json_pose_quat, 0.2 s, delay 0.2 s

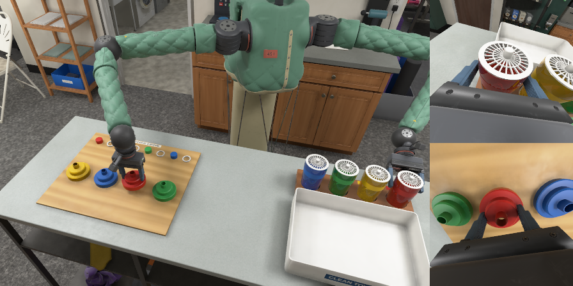R 592 -723 68, 0 0 -100, -32 -95 0, 65. L 859 275 117, 85 -39 -34, -42 -91 0, 92. Base. Camera 1441 -554 987, -73 14 -67, 18 98 1
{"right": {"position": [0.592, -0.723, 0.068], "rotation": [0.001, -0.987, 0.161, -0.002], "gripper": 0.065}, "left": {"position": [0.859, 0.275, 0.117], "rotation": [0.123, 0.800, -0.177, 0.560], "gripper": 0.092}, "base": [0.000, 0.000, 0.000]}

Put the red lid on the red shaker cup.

{"right": {"position": [0.607, -0.664, 0.135], "rotation": [0.001, -0.990, 0.144, 0.002], "gripper": 0.055}, "left": {"rotation": [0.123, 0.800, -0.176, 0.561]}}
